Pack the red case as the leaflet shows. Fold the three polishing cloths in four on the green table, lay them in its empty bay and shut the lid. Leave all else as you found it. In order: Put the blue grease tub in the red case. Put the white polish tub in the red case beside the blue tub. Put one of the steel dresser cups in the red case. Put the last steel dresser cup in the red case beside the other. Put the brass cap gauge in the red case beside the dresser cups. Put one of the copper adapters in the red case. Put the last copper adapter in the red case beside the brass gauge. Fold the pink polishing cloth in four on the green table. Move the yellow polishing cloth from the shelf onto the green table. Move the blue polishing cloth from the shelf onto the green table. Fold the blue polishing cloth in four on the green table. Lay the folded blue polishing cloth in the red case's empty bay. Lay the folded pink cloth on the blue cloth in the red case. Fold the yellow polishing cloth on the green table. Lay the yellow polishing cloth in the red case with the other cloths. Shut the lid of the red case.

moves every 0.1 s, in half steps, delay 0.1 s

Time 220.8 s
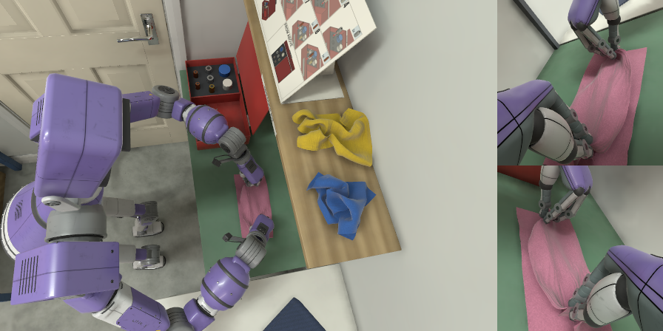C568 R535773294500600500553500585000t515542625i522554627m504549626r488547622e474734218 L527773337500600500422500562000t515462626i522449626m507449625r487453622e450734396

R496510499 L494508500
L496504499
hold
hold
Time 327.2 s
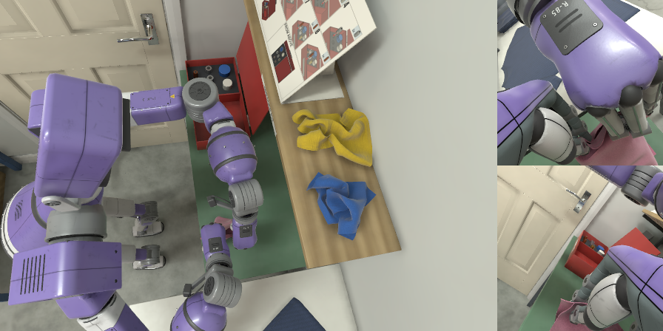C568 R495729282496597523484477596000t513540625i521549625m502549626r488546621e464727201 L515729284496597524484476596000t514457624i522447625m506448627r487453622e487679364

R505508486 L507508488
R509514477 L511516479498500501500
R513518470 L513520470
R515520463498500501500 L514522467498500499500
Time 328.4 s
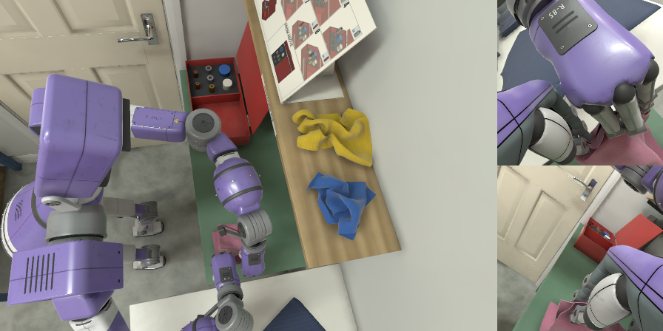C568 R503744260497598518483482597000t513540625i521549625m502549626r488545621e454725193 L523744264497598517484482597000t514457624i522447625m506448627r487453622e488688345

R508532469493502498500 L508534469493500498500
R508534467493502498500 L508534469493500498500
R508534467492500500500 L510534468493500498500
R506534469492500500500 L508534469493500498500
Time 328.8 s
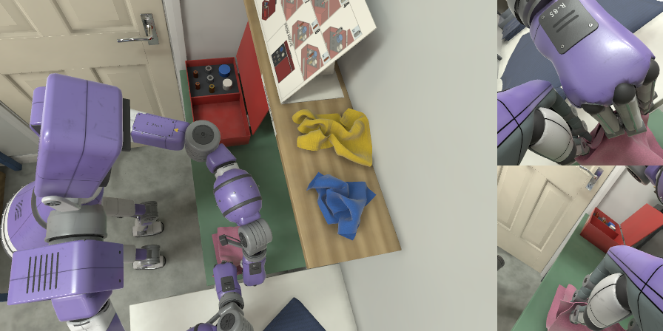C568 R505751253497599513483487598000t513540625i521549625m502549626r488545621e451725192 L524751256498599512484487598000t514457624i522447625m506448627r487453622e487694339

R506534469491500498500 L506536469491500498500
R503534470491500496500 L503536470491500498500
R500536469489500499500 L501536471491500496500
R498536469489500499500 L501536471489500497500
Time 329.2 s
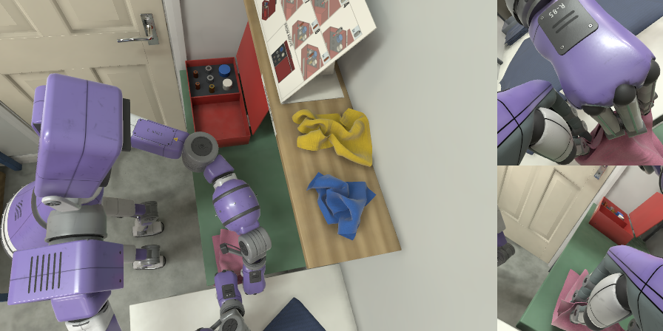C568 R505758247498600507483493598000t513540625i521549625m502549626r488545621e449724191 L525758251499600507484493598000t514457624i522447625m506448627r487453622e485700334

R497536472489500499500 L499538471489500497500
R499534471489500497500 L499536473489500497500
R499532473489500497500 L500534475491500498500
R499524480 L499524480493500498500
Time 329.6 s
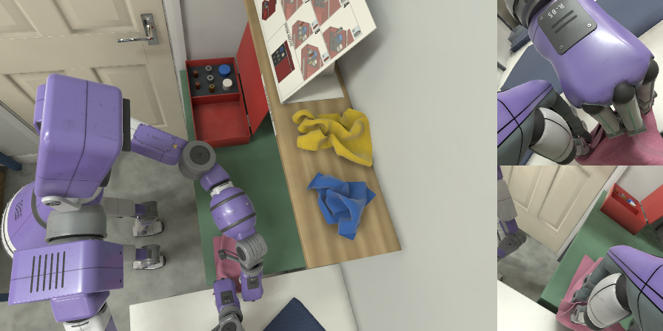C568 R505766240500600498483502599000t513540625i521549625m502549626r488545621e446723189 L524766244500600499484501599000t514457624i522447625m506448627r487453622e483707330

R499516488496500499500 L501518487496500499500
R498506494 L500510494
R499502498 Le499494498
L501500502499498498500
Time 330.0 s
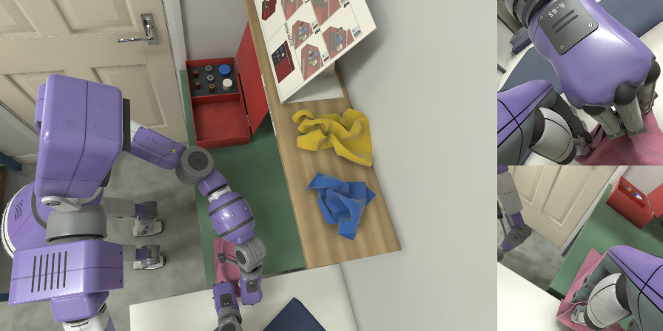C568 R505768239500600497483503599000t513540624i521549625m502549626r488545621e445723189 L524768242500600497484503599000t514457624i522447625m506448627r487453622e482708328

hold
hold
hold
R499490502 L501490502498500501500
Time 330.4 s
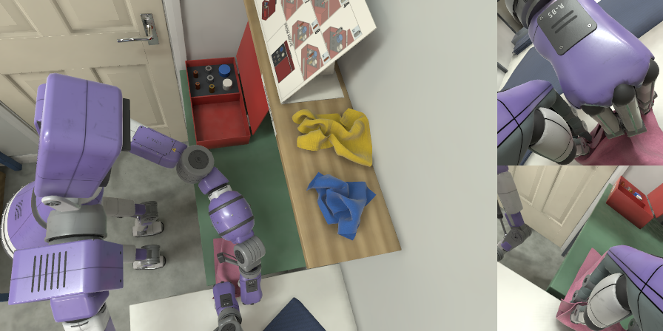C568 R505768239500600497483503599000t513540624i521549625m502549626r488545621e446723189 L524767243501600497483503598000t514457624i522447625m506448627r487453622e482707329

R497478505498500499500 L499478504
R496460509494500500500 L496462509496502499500
R495448514494502500500 L495450514493502498500
R496438516493502498500 L496440516491500498500
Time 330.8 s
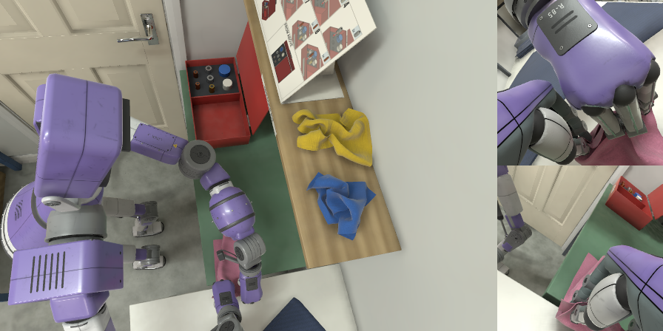C568 R504758241501600493484507598000t513540624i521549625m502549626r488545621e447720188 L524758244501600493484507598000t514457624i522447625m506448627r487453622e485705334

R493436514491500498500 L496436516492500500500
R493436514491500498500 L494436516492500500500e512470538
R495436512493500498500 L495436514492500500500
R496436507492500500500 L496436507491500498500
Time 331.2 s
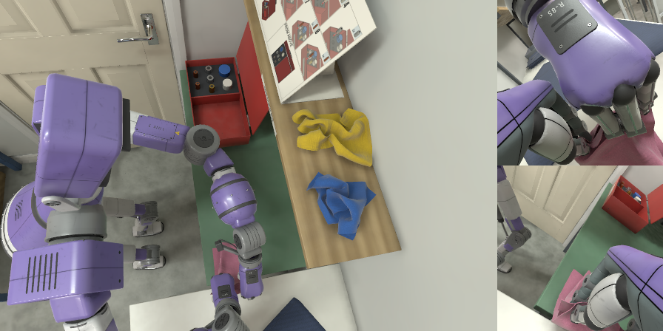C568 R503744244502599487484513598000t513541624i521549625m502549626r488545621e451716187 L523744247502599487483513598000t514457624i522447625m506448627r487453622e487699343

R496436499490500501500 L498434501489500499500
R498438492489500499500 L500436492489502499500
R498436486489500497500e521462494 L500436485489502499500e502466501
R500438484489500497500e516448490 L500438484489500497500e505456503
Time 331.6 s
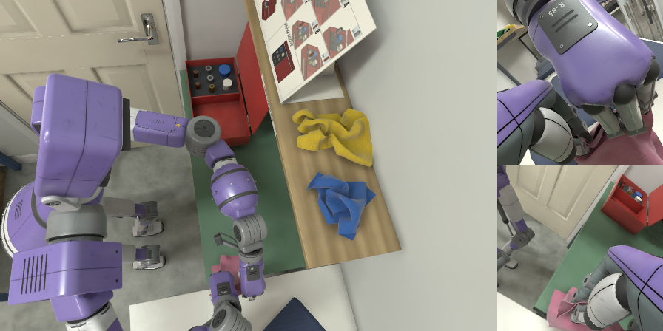C568 R503732242503598480484521597000t513541624i521549625m502549626r488545621e457710187 L522732245503598480485520597000t514457624i522447625m506448627r487453622e488693345

R500436484487500499500e516442490 L500436484487500497500e503464503
R500440484487500499500e515448494 L500440485487500499500e502472501
R500444484487500497500e514456496 L502444483487500497500e500468500
R500460485487500497500e513472503 L502460485485500498500e502482501
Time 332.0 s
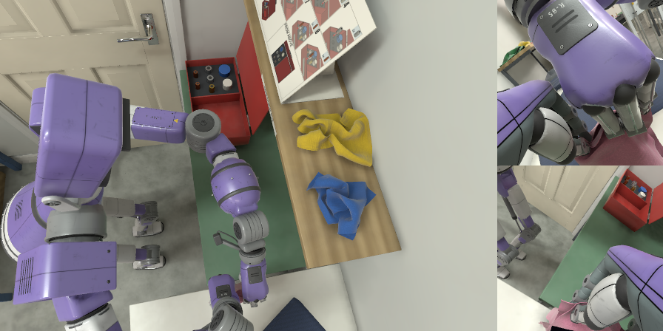C568 R503719238505595470484530594000t513541624i521549625m502549626r488545621e460699186 L522719241505596471485529594000t514457624i522447625m506448627r487453622e488686346

R501474487487500497500e514482505 L501476487485500498500
R500492494485500498500e514490507 L501494496485500498500
R501506502487500497500e509494504 L501508502485500498500
R498520515491500498500 L499522513489500499500
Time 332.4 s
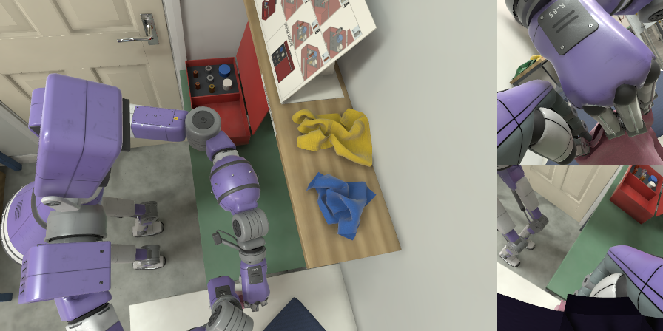C568 R503717237506592460485540590000t513541624i521549625m502550627r488545621e463696187 L522717240506591460485541590000t514457624i522447625m506448627r487453622e488688348

R496528524493500498500e510502508 L498530523493500498500
R494532531496500499500 L495532530496500499500e495536536
R492530533496500499500 L495532534496500499500
R494526539i496476487 L494528539
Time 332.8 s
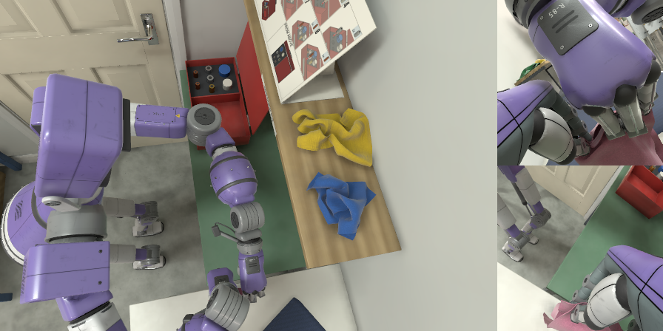C568 R502723242507590457485544589000t513541624i521549625m502550627r488545621e466698189 L521723245507590457486544589000t514457624i522448625m506448627r487453622e488695356

R495520543e521508517 L495522543
R493516545e523500519 L496516547
R492512548m504485492e526502520 L494514549
R492512548 L494514547
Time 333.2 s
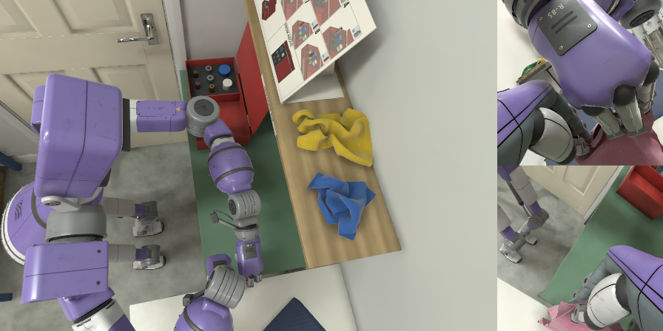C568 R500727253507590456485544588000t513541624i522549625m502550627r488545621e471700193 L520727256507590456486544589000t514457624i522448625m506448627r487453622e486698365

R492510548 L494512547
R492510548e527508526 L494510549
R494508547e527496526 L494508549
R494506547e528498528 L494508549
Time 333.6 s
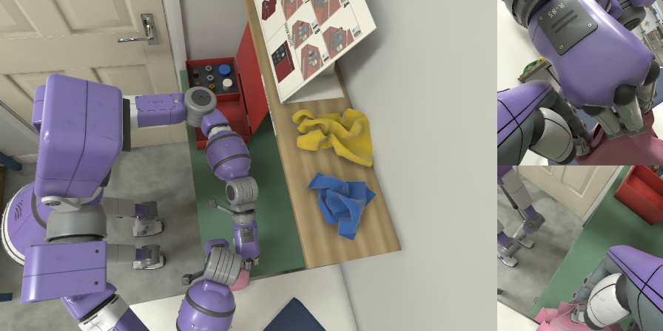C568 R499729263507590456485544588000t513541624i522549625m502550627r488545621e477701199 L519729267507590457486544589000t514457624i522448625m506448627r487453622e483700375

R494506547e529506532 L496508547
R494508547 L495508545
R493506543 L495508543
R494504533 L496506534
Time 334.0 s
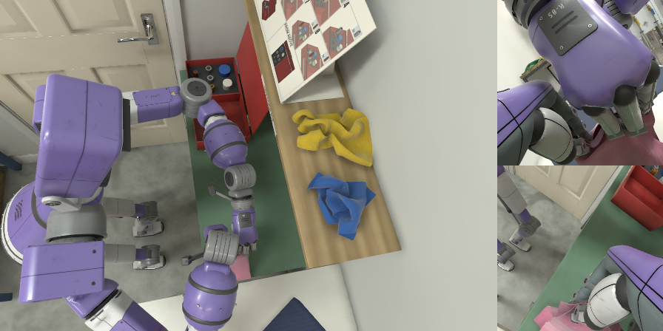C568 R498731272507590456485544588000t513541624i522549625m502550627r488545621e484703206 L518731275507590457486544589000t514457624i522448625m506448627r487453622e479702383

R495502522 L499504521
L501502510
hold
R500500500
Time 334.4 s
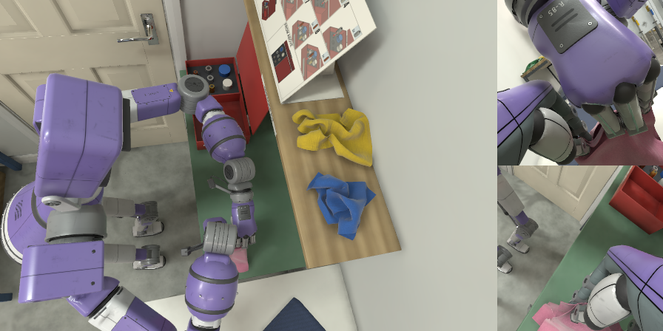C568 R498731275507590457485544589000t513541624i522549625m502550627r488545621e485704209 L517731278507590457486544589000t514457624i522447625m506448627r487453622e477703385

hold
hold
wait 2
R500504506 L500504506
R497508513 L500510515
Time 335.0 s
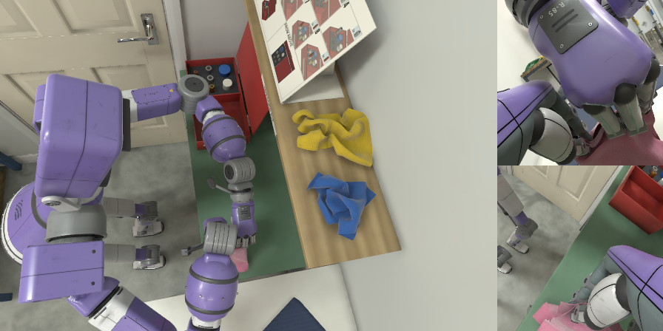C568 R498731275507590457485544589000t513541624i522549625m502550627r488545621e485704209 L517731278507590457486544589000t514457624i522448625m506448627r487453622e477703385

R496516526 L498516525e487506520
R496522534 L496522534498498501500e482510525
R496526538498500499500 L496528538
R495528543 L494530541
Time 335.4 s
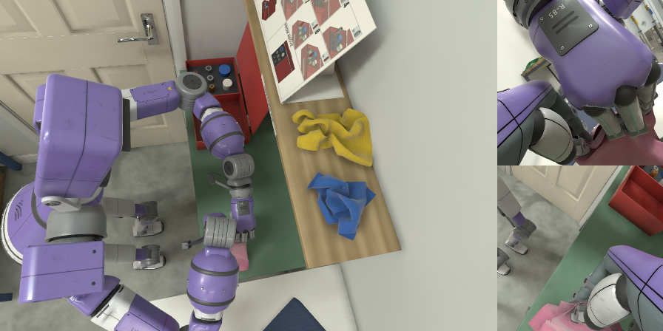C568 R497736282507590456485545588000t513541624i522549625m502550627r488545621e488707214 L517736285507590456485544588000t514457624i522448625m506448627r487453622e474706391

R495528543 L495528543498500499500
R494530541 L497530542
R496532538 L497534538
R497534538498500501500 L497536536
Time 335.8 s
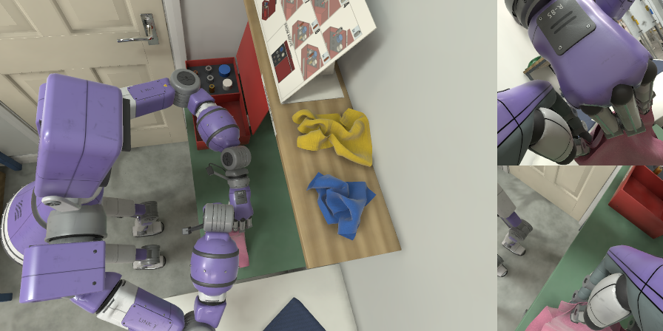C568 R496742290507589456485545588000t513541624i522549625m502550627r488545621e491711222 L516742294508589455485546588000t514457624i522448625m506448627r487453622e467711396

R497538536 L496538534
R496540534499500498500 L498538533498500501500
R496538532499500498500 L498538532e476518512
R496540534 L498540532e476516512
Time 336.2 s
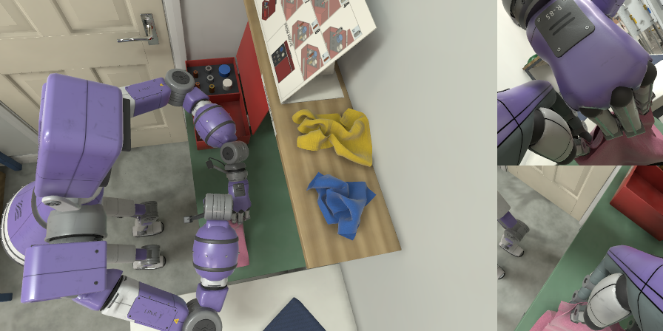C568 R496751297507589454485546587000t513541624i522549625m502550627r488545621e492715228 L515750301507589454485546587000t514457624i522448625m506448627r487453622e462716399

R496538534 L498540532499500498500e476518512
R496538532 L498540532
R496540532 L498538532
R498538532499500498500 L498538532
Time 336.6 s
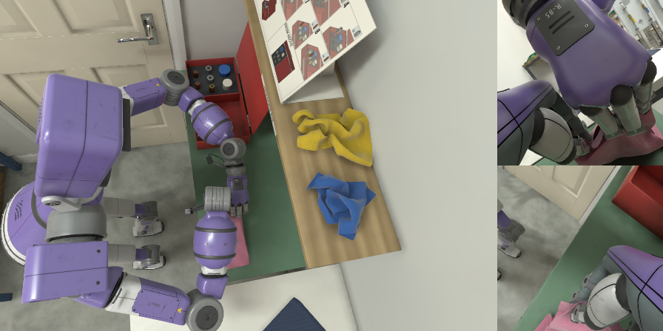C568 R495759305507588454485547587000t513541624i522549625m502550627r488545621e492720235 L515759308508588454486547587000t514457624i522448625m506448627r487453622e457720402

R497538530 L497538530
R497536528 L497536528
R497528521 L499526521
R498518515 L499518513
